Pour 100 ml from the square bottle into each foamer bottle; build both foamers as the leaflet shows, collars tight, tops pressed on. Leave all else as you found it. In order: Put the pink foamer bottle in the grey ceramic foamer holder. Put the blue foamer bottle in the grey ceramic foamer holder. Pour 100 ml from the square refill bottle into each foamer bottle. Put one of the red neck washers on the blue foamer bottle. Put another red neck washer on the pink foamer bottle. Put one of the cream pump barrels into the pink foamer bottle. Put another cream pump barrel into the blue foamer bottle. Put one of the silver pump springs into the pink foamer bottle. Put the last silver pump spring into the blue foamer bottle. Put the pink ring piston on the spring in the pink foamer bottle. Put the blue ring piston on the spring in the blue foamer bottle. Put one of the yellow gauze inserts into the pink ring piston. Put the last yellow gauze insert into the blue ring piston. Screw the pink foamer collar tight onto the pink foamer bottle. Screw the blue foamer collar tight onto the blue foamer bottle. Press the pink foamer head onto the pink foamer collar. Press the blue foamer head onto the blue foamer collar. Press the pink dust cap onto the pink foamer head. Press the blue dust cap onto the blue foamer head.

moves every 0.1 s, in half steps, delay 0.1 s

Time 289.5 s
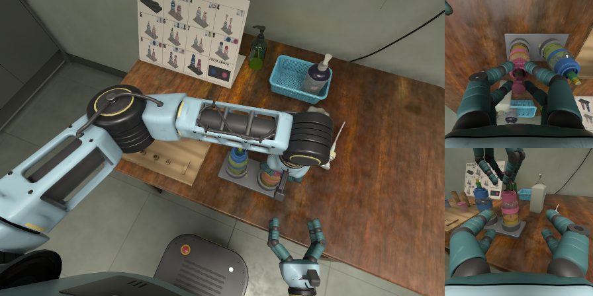C565 R547645263502506600600500498082t519451631i519549631m481549631r481451631e573602149 L538630296506599514407501536014t519516631i519485631m481484631r481516631e459582300

L499498504489500505500
L499496504481500508500m500517493r500483493
L499496504478500509500
L499498502481500506500
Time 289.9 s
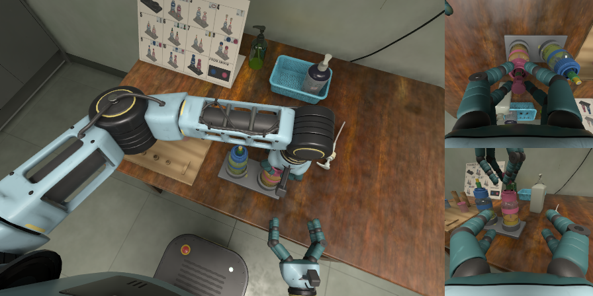C565 R547645263502506600600500498082t519451631i519549631m481549631r481451631e573602149 L538630296503600507407500536014t519516631i519485631m481484631r481516632e461583298

L498502501487500504500
L498506499
L498508499
L498510499498500501500
